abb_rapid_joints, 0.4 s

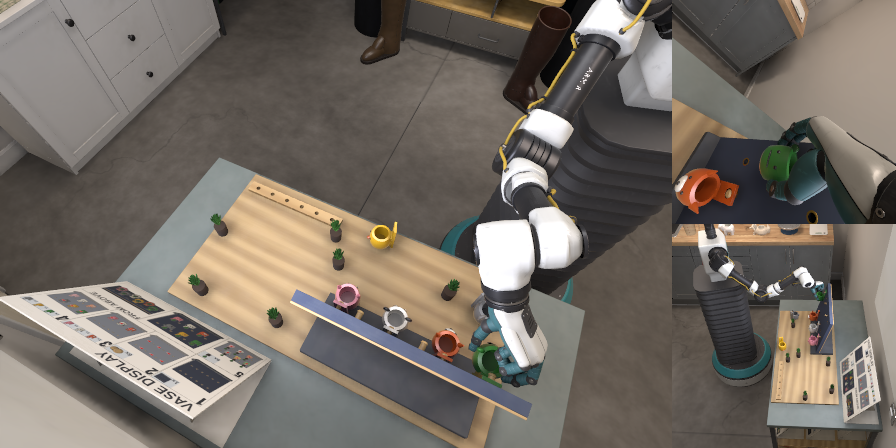R joints 43 21 79 40 -88 -67, 625 -340 242, 32 -24 -92, 50 86 -4, 49, tips 16 13 124, 24 77 125, 7 77 125, -10 43 56, -22 42 51. Torso joints 443. Base. Camera 805 -565 914, -49 -11 -86, -20 98 -1
MoveAbsJ [43.4,20.8,79.1,39.9,-88.1,-66.5], vmax, fine, tool0;
g_MoveTo 48.9;
Set_thumb [15.5,13.1,124.4];
Set_index [24.1,77.1,125.5];
Set_middle [6.5,76.7,125.4];
Set_ring [-9.7,42.6,56.0];
Set_little [-22.0,42.2,50.6];
Set_torso [443.4];
Set_base [0.0,0.0,0.0];

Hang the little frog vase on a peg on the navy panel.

g_MoveTo 85.4;
Set_thumb [15.5,-4.9,124.4];
Set_index [24.2,96.7,125.4];
Set_middle [6.4,97.4,125.3];
Set_ring [-9.7,40.9,59.1];
Set_little [-22.0,40.2,53.6];
Set_base [0.1,0.1,0.0];
